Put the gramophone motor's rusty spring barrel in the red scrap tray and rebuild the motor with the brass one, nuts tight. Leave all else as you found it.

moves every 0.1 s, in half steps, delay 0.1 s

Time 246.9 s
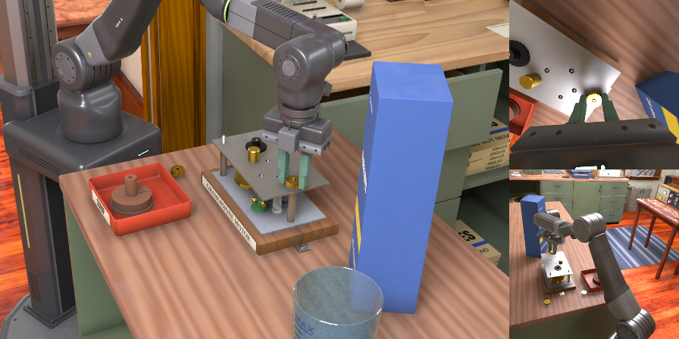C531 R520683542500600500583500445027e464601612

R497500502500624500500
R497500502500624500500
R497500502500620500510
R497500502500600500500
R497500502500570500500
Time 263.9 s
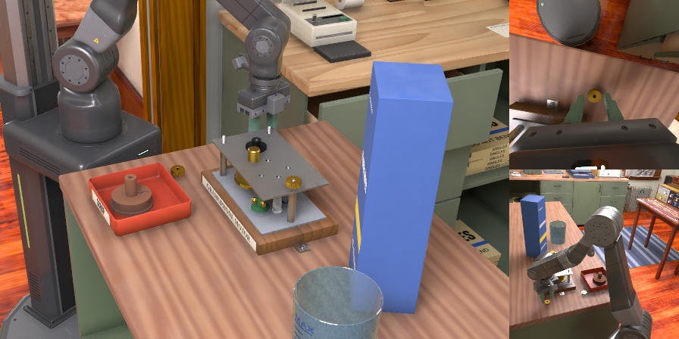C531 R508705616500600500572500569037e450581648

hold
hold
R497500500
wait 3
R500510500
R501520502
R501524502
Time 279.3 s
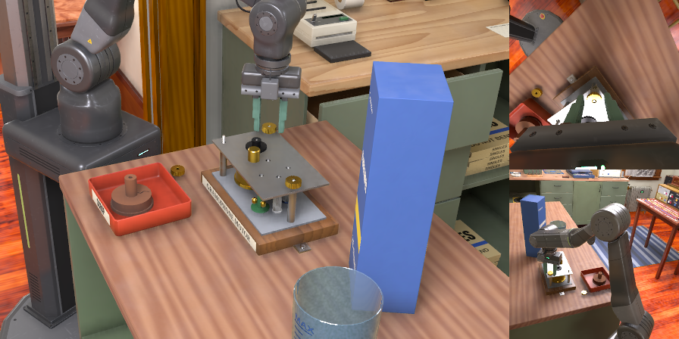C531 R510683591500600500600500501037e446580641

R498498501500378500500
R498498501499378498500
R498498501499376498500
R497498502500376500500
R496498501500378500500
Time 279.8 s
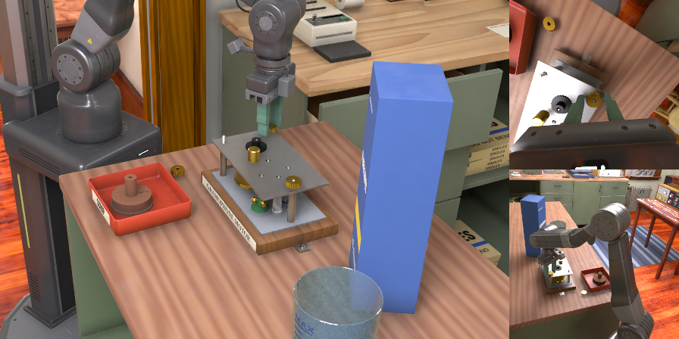C531 R510683591501600500542500591037e446580641

R498500501500378500500
R498500501500378500500
R498498501500378500500
R497498500499378498500
R497498500499378498500
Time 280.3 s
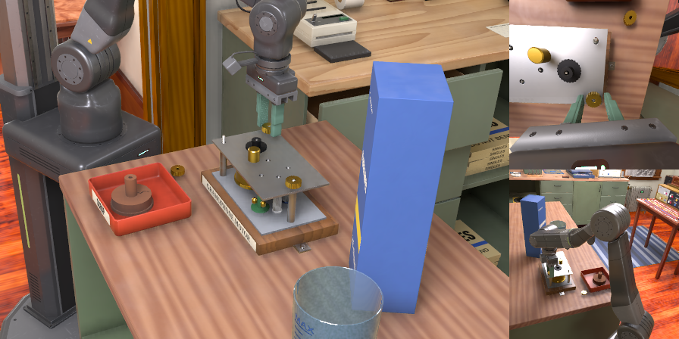C531 R510683591500600501437500577037e446580641

R498498501500378500500
R498498501500378500500
R498500501499382498463
R498498501499402498500
R497498502500428500500
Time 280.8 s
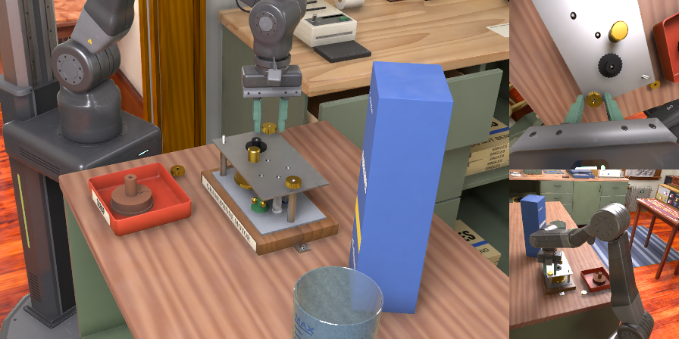C531 R510683591500600500402500479037e446580641

R497498502500462500500
hold
hold
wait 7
R497498502500524500500
R497498502500554500500
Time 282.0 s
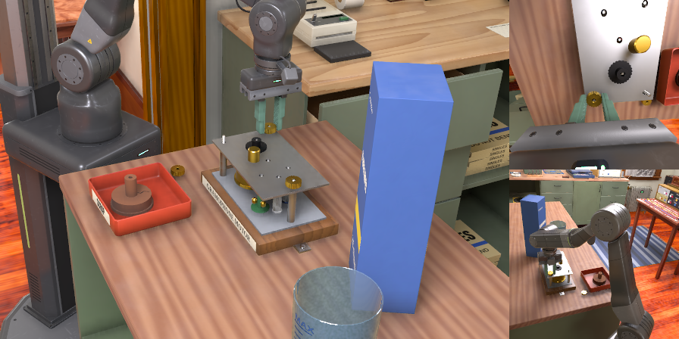C531 R510683591500600500410500457027e446580641

R497498502500584500500
R497498502500608500500
R497498502500620500500
R497498502500622500500
R497498502500622500500
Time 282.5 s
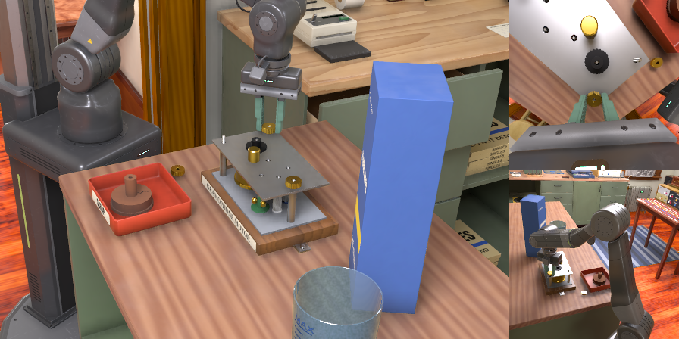C531 R510683591500600500406500534027e446580641

R496498501500624500500
R494498502500624500500
R495498504500622500500
R495498504500622500500
R495498504500624500500
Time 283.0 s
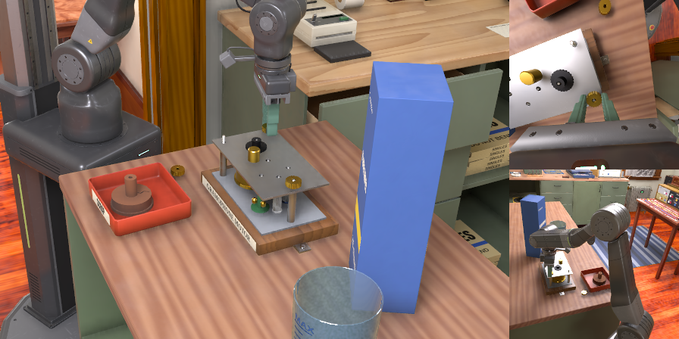C531 R510683591500600500490500599027e446580641

R495498504500624500500
R495498504500622500500
R494498505500622500500
R495498506502624499500
R496498505502624499500
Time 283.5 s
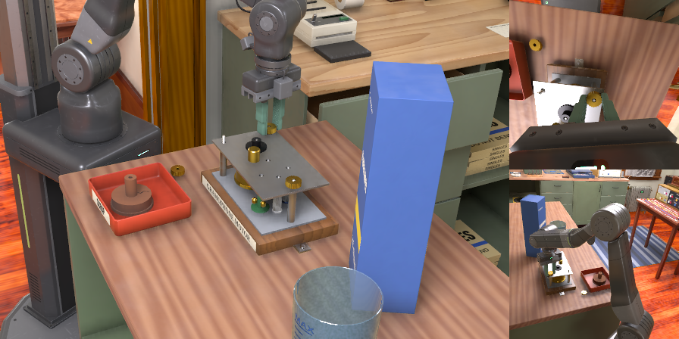C531 R510683591500600500585500552027e446580641

R496498505502622499500
R496498505502622499500
R496498505502622499500
R496498505502624499500
R498498507500624500500
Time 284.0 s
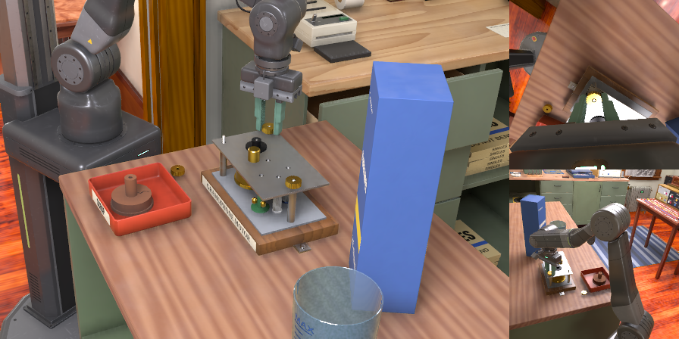C531 R510684591500600500584500446027e446580641

R499498506500622500500
R498498504500618500510
R498498504499598498500
R498498504499568498500
R498498504500514500500
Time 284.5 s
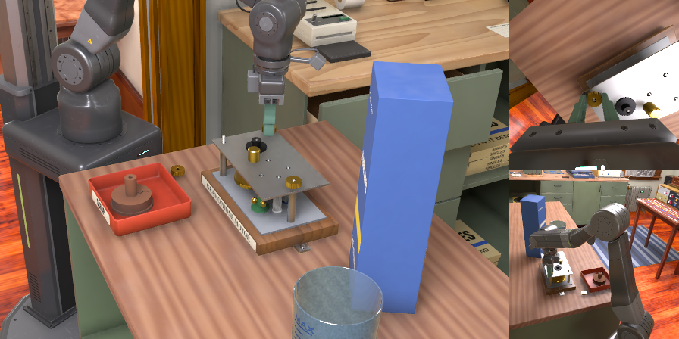C531 R510684591500600500494500400027e446580641

R498500501500462500500
R500500500500418500500
R498498501500392500500
R498498501500380500500
R498498501500378500500
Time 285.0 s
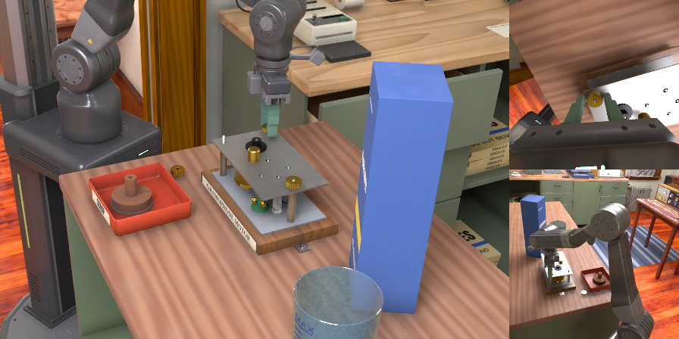C531 R510684591500600500534500406037e446580641

R497498500500378500500
R497498500500378500500
R497500502500378500500
R497500502500378500500
R498498501500376500500
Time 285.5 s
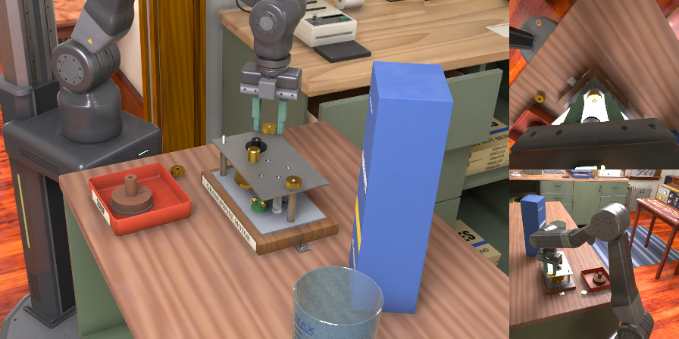C531 R510684591500600500599500489037e446580641

R497498500500376500500
R498498501500378500500
R498498501500378500500
R498498501500378500500
R498500501500378500500
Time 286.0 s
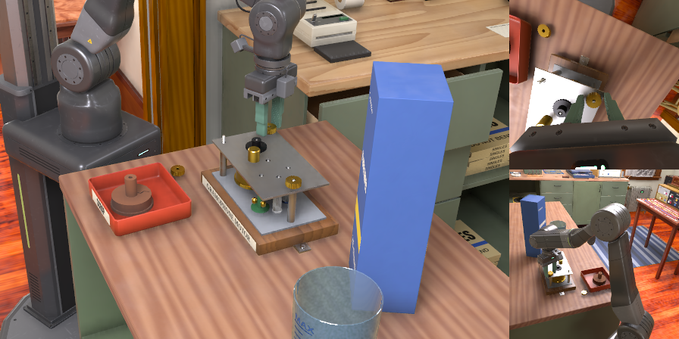C531 R510684591500600500552500585037e446580641

R498500501500378500500
R498498501500378500500
R496498501500378500500
R496498501500378500500
R498498501500378500500
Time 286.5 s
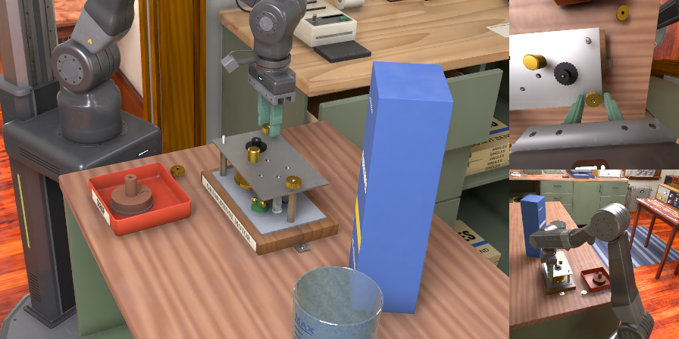C531 R510684591500600500446500584037e446580641

R498498501500378500500
R498498501499378498500
R498498501499382498463
R498498501500402500500
R498500501500428500500
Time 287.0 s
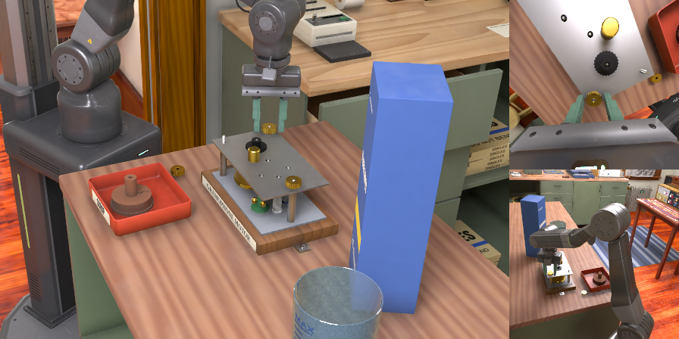C531 R510683591500600500401500489037e446580641

R497500500500462500500
hold
R498498501500498500500
hold
hold
